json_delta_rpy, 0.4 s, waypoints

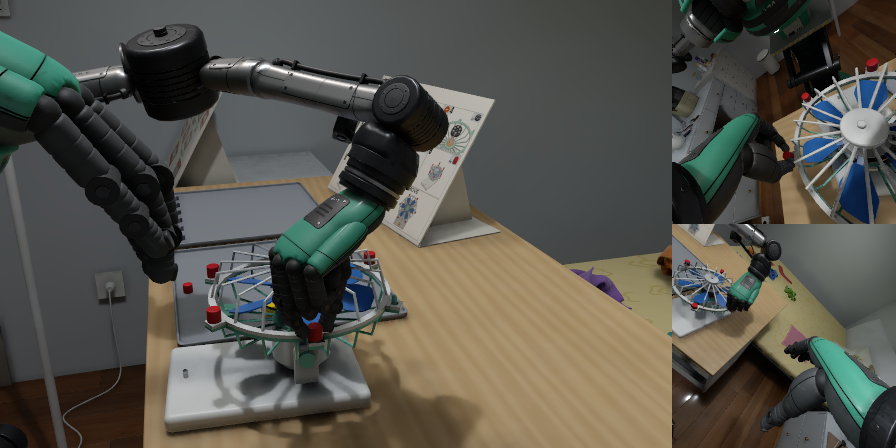R 419 -239 322, 0 0 -100, 91 42 0, 96, tips 15 -12 123, 21 106 124, 4 106 125, -13 107 122, -28 104 102. L 543 29 140, 4 0 -100, 89 46 4, 2, tips 16 -35 124, 16 -60 125, 7 -44 65, -10 -42 58, -22 -41 53. Base. Camera 574 -510 442, -2 94 -34, 100 2 -1

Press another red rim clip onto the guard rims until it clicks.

{"right": {"position": {"x": 0.2, "y": -0.3, "z": -0.1}, "thumb": {"thumb_x": 0.0, "thumb_y": 0.1, "thumb_z": 0.0}, "index": {"index_x": 0.0, "index_y": -0.1, "index_z": 0.0}, "ring": {"ring_x": 0.0, "ring_y": -0.1, "ring_z": 0.0}}, "left": {"position": {"x": 0.4, "y": -0.6, "z": -3.1}, "grip": 0.00, "thumb": {"thumb_x": 0.9, "thumb_y": -19.1, "thumb_z": -7.0}, "index": {"index_x": 3.0, "index_y": 18.0, "index_z": -6.9}, "middle": {"middle_x": 0.0, "middle_y": -1.0, "middle_z": -2.3}, "ring": {"ring_x": 0.0, "ring_y": -1.2, "ring_z": -2.5}, "little": {"little_x": -0.2, "little_y": -0.8, "little_z": -2.2}}}
